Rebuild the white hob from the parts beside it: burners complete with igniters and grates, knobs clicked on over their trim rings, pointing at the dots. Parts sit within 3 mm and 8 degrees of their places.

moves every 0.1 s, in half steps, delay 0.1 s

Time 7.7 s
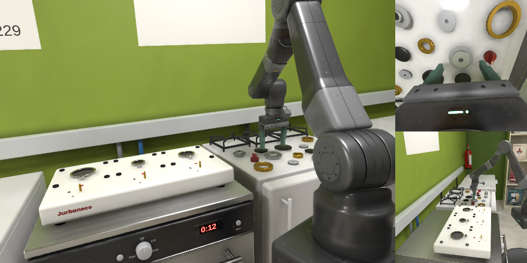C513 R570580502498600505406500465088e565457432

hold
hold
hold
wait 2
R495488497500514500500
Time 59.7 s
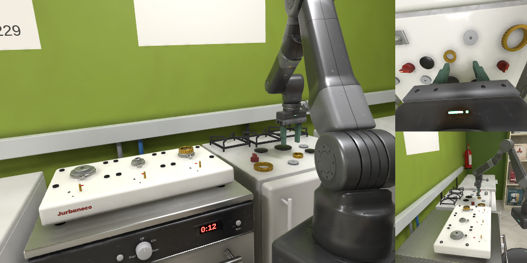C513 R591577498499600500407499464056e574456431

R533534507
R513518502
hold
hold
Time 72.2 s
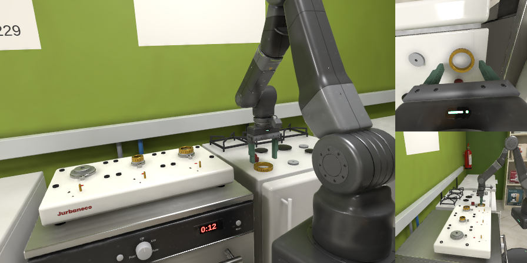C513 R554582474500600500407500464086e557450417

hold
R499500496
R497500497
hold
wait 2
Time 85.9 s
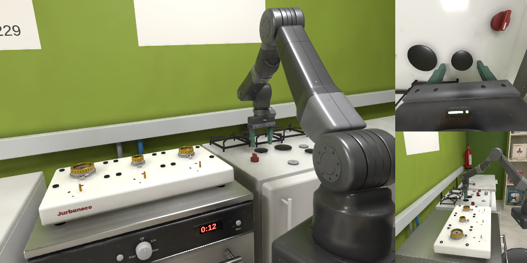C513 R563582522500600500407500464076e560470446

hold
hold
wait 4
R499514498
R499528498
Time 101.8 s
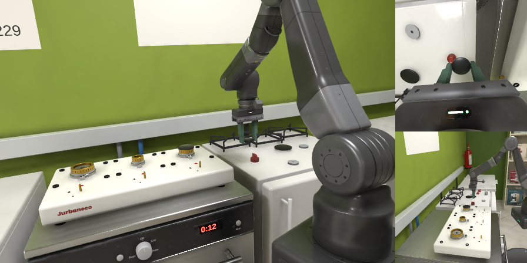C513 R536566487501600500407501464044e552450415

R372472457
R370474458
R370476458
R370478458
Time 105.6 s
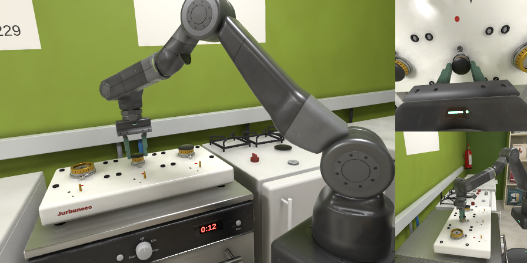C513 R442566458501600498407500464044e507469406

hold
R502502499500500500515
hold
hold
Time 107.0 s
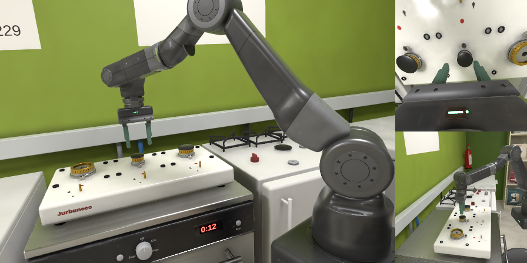C513 R448551461501600498407500464059e514462405

R607446551
R620472558500500500500
R622490559
R624502559
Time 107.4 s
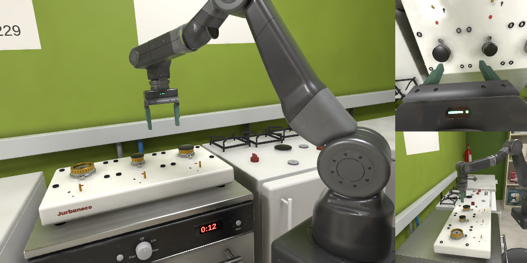C513 R472544472501600498407500464091e529455407

R622510559502500499500
R622516557
R622520557
R622526557
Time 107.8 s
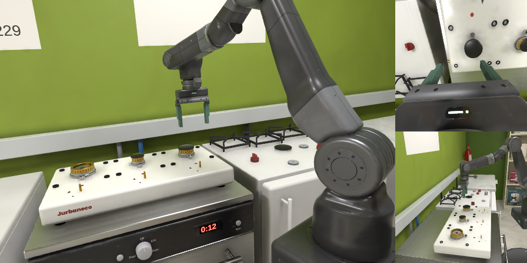C513 R498547485500600498407500464091e539452411

R619528556
R619530556502500499500
R619534556
R617536556
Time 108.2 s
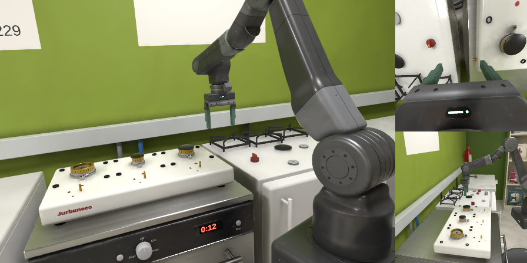C513 R524554497500600499407500464091e548453419

R615538555
R615540555
R617542555502500499500
R615544555
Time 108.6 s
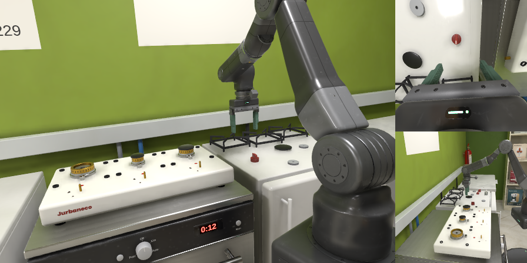C513 R549563509500600499407500464091e556457430

R614544553
R612548554
R610548552
R604550548502500499500
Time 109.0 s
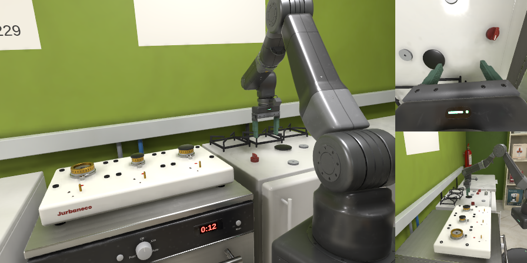C513 R573573521500600499407500464091e566466442

R592546543
R568538532
R543526518502502499500
R519512507
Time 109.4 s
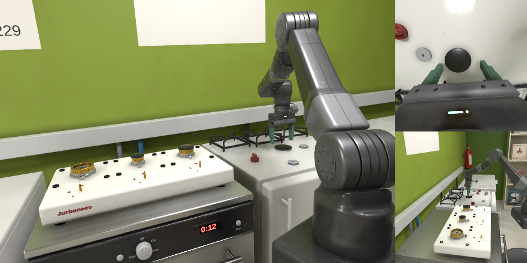C513 R589582528500600499407500464091e573474451

R504502501502500499500
R499500498
hold
hold
hold
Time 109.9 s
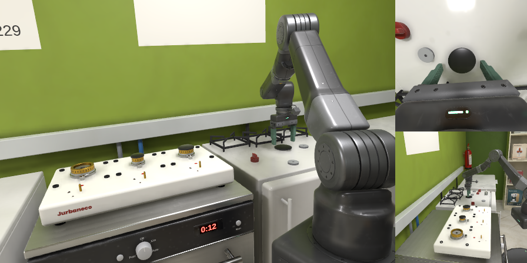C513 R589583528500600500407500464091e573474451

R499498496
R496496495
hold
hold
hold
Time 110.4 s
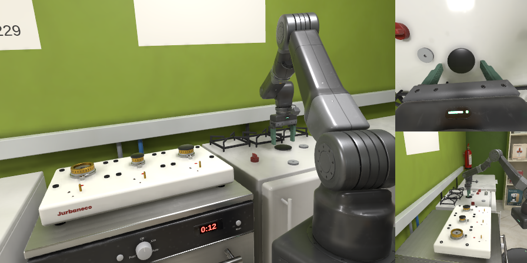C513 R589582528500600500407500464091e573474451

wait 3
R499514498
R499528498
R499532498
R499524498
R499514498
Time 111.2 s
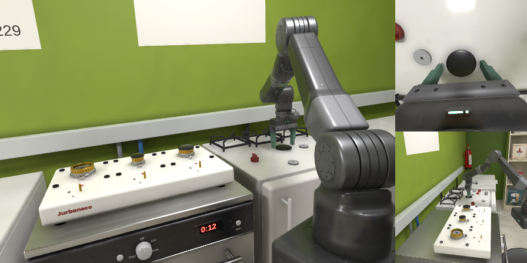C513 R589588528500600500407500464091e573477453

hold
hold
R499496496500500500460
R499496496500500500460
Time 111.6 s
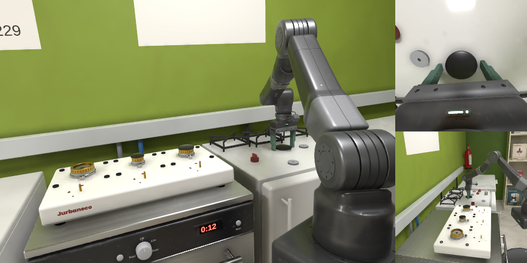C513 R589589528500600500407500464091e573477454

R499498498500500500460
R499498498500500500460
R499498498500500500490
R499498498500500500490
R499498498500500500490
hold
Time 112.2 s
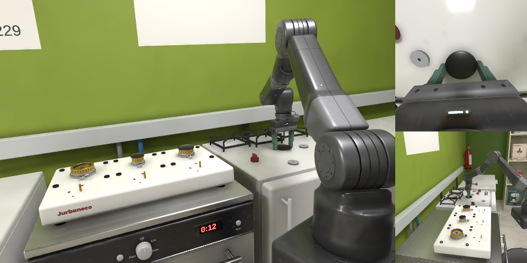C513 R589589528500600500407500464075e573477454

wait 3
R489476493
R474454485
R443438471
R414438457
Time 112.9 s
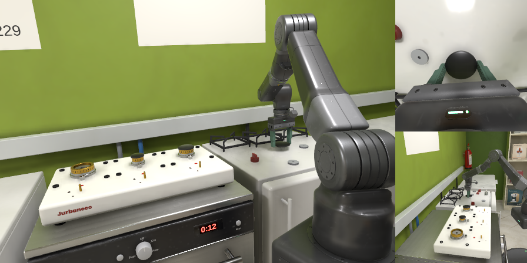C513 R583582525500600500407500464075e570472449

R395444450
R390454446
R389462444
R387464444
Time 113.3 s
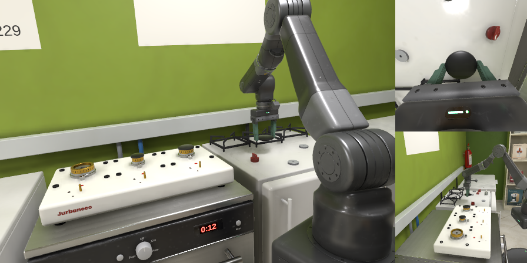C513 R560572515500600500407500464075e560462437

R385468445
R385470445
R386472442
R385472443
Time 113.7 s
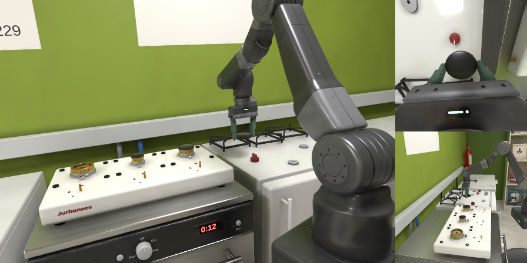C513 R535566503501600500407500464075e550457427

R385474443
R385476445
R385478445
R385478443
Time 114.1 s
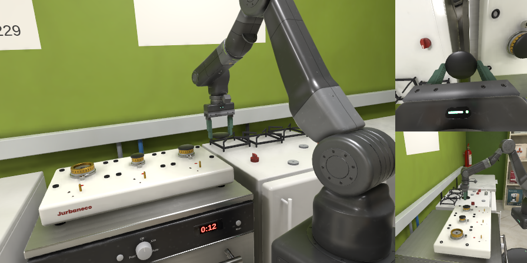C513 R510561492501600500407501464075e541455418

R385480443
R385482445
R385484445
R383484445
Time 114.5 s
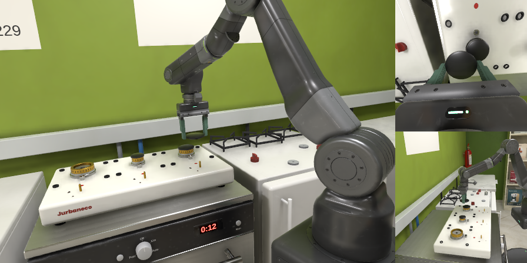C513 R485557481501600500407501464075e531456412

R385484443
R385486443
R385488445
R385490445
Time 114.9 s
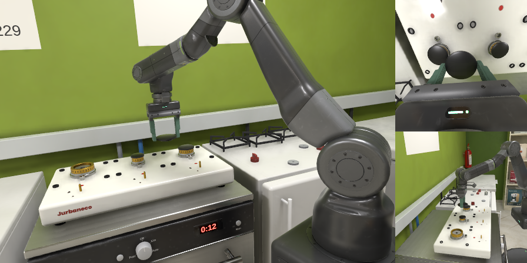C513 R460555469501600500407501464075e520460408

R385492445
R385492443
R385496445
R385498445
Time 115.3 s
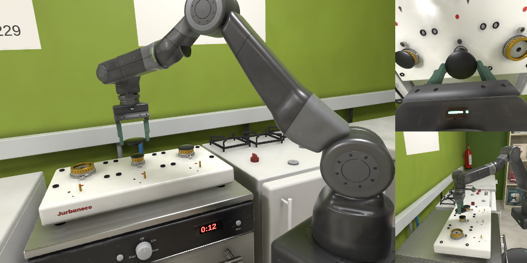C513 R435553457501600500407501464075e506469404

R385502445
R388506446
R397516450
R411524456
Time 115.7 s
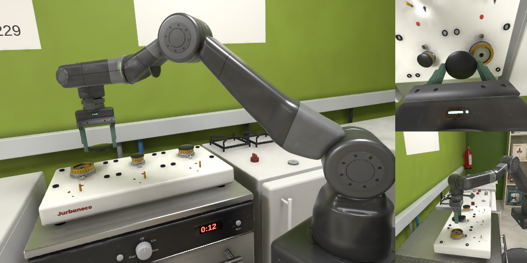C513 R410555446501600500407501464075e490485400

R441528470
R468528485
R490516495
R499504498
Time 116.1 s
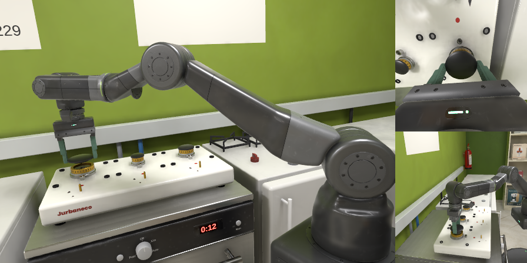C513 R401561442500600500407500464075e483495399

hold
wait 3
R504496501
R507496502
hold
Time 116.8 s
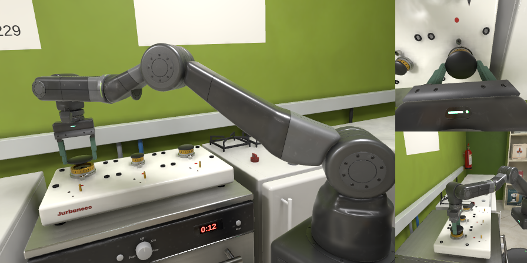C513 R401561442500600500407500464075e483494399

hold
hold
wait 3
R502506499498500499500
R502516499
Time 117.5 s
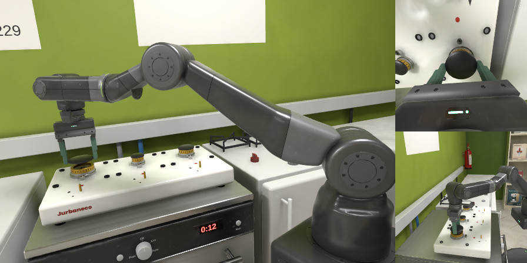C513 R401562442501600499407500464075e483495399

R504520501498500499500
R504514499
R504506499
hold
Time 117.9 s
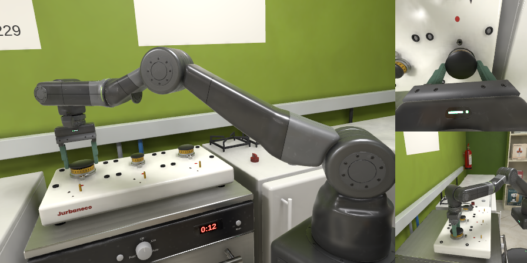C513 R402566442501600498407500464075e482496400

hold
R502500501
R502502501
R502502499
hold
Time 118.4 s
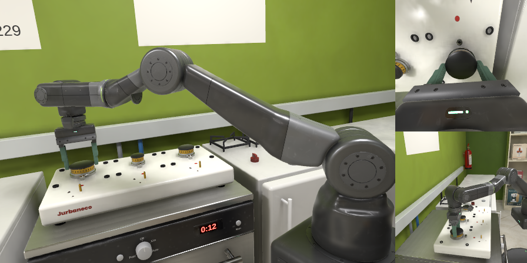C513 R401566442501600498407500464075e482496400

hold
R504500499500500500515
hold
hold
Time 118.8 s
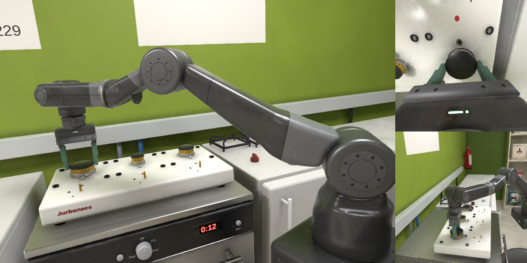C513 R401566442501600498407500464075e482496400

hold
hold
hold
hold
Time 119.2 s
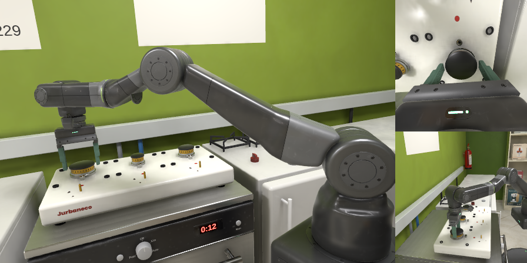C513 R402566442501600498407500464090e482496400

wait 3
R504472501
R511444503
R538418507
R567412515500500500460
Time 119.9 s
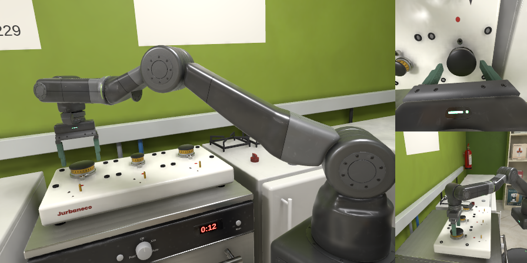C513 R403559443501600498407500464090e486491400

R599422522501500502460
R617444527500500500460
R628462528500500500460
R630476530500500500476
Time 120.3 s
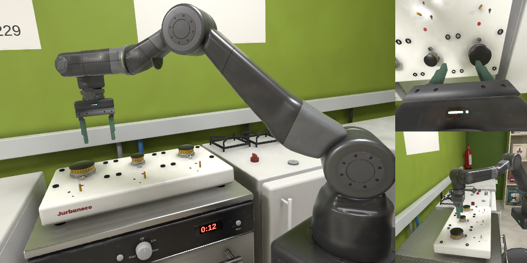C513 R424545448500600498407500464050e504469400

R633486531
R633492531
R633498531
R633502531
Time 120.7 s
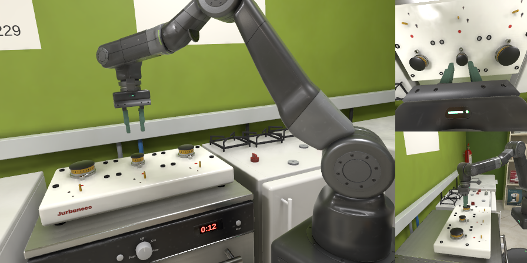C513 R452543454500600498407499464034e523455399

R633504531
R633506531
R633510531
R631512532
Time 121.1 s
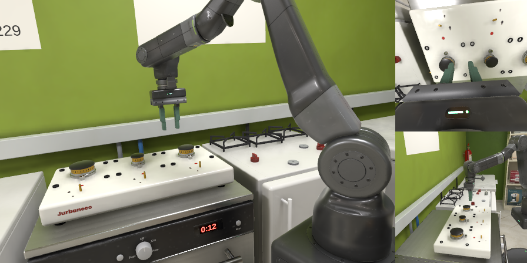C513 R480544460500600498407499464034e539448398

R631514532502500499500
R631514532
R630516530
R630518530
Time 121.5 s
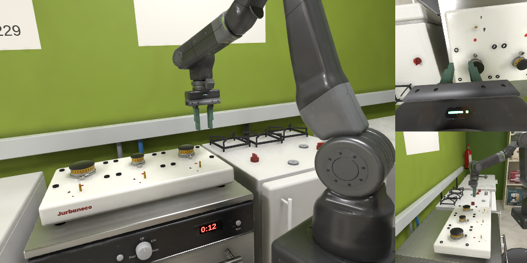C513 R508547467500600499407499464034e551444398

R630520530
R629520532
R629522532
R629524532
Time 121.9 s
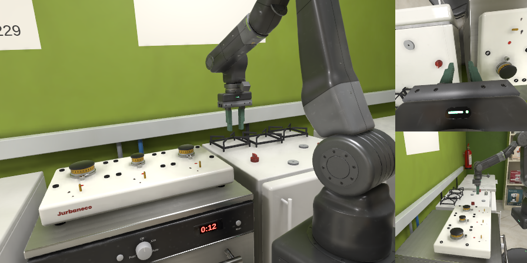C513 R535552473499600499407499464034e559443400

R629526532
R629526532
R628526530
R628526530
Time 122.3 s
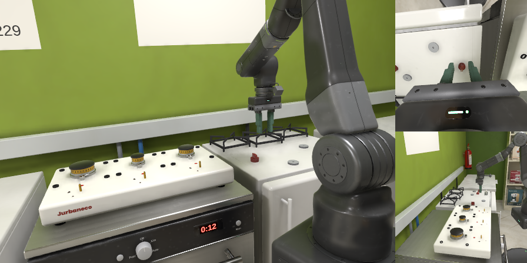C513 R563557479499600499407499464034e566444406

R627528533504500499500
R627530533
R627532533
R629532532
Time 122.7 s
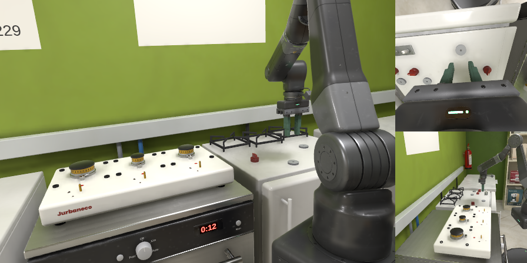C513 R590564486499600500407499464034e575448416

R627532533
R624534531
R617534529
R606534526
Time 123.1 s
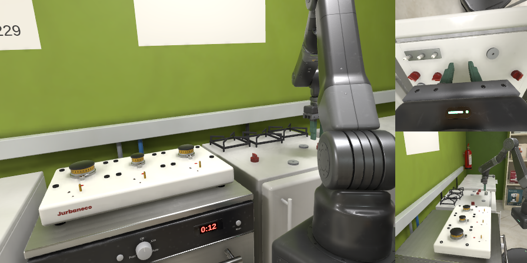C513 R617571492499600500407499464034e588455428

R577528521
R550522514
R523510508
hold
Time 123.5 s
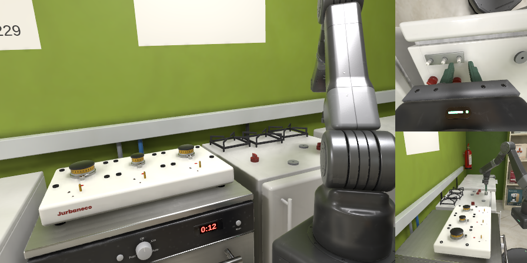C513 R632577495499600500407500464034e594460433

hold
hold
R499500498
hold
hold
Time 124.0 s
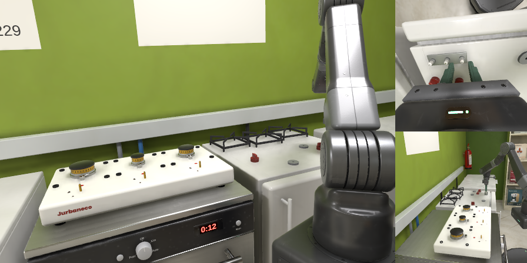C513 R632577496500600500407500464034e594460433

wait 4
R495498497
hold
hold
hold
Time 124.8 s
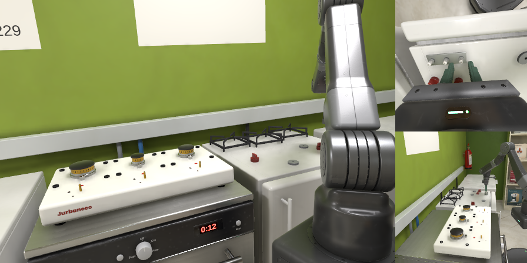C513 R631577496500600500407500464034e594460433

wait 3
R499516498
R499532498
R498536499
R498528499
R499516496
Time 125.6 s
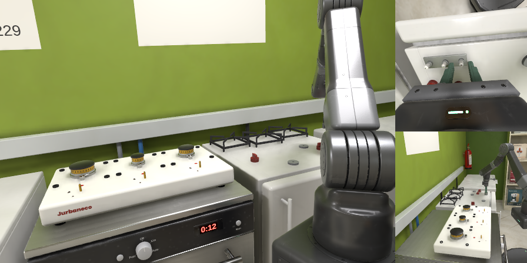C513 R631583496500600500407500464034e595463436

hold
R499498498
R500498500500500500466
hold
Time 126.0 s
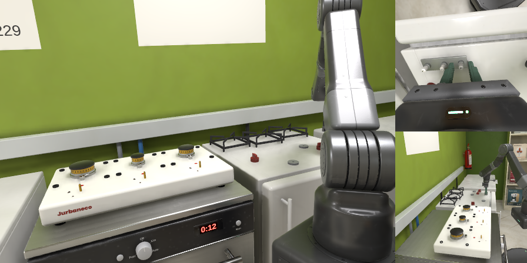C513 R631585495500600500407500464034e595463437

R499498498
hold
hold
hold
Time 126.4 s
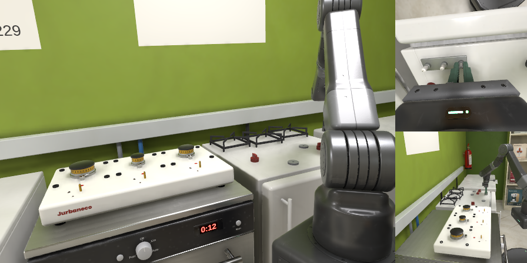C513 R631584496500600500407500464009e595463437

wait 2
R495476497
R484456494
R450450486
R414456478
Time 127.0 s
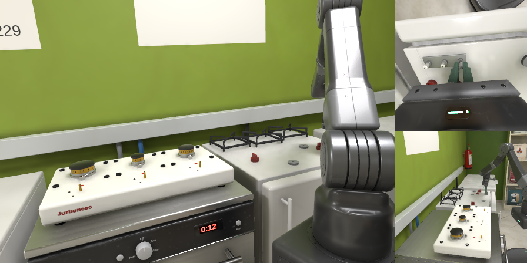C513 R629579495500600500407500464009e592459432

R387460473
R380464469
R378466470
R378468470
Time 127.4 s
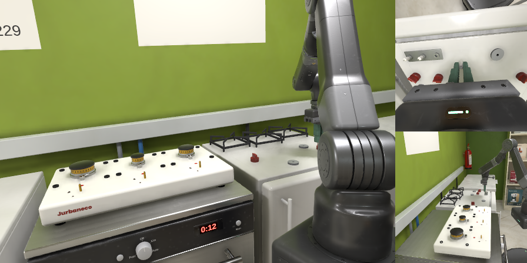C513 R605571490500600500407501464009e579451422

R376470471
R376472469
R376472469
R376474469
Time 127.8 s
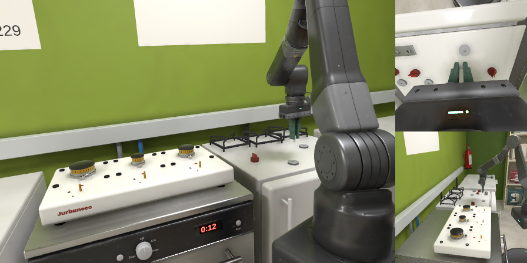C513 R579565484501600500407501464009e568446412

R376476469
R374478469
R374478471
R374480471
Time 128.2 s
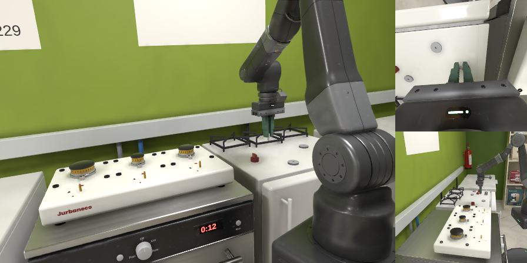C513 R553560478501600500407501464009e560444404

R374482469
R374484469
R374488469
R374492471
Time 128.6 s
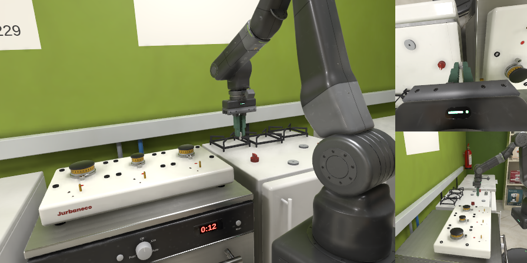C513 R526556472501600500407501464009e552445401

R374496471
R374502471
R383512473
R401522476
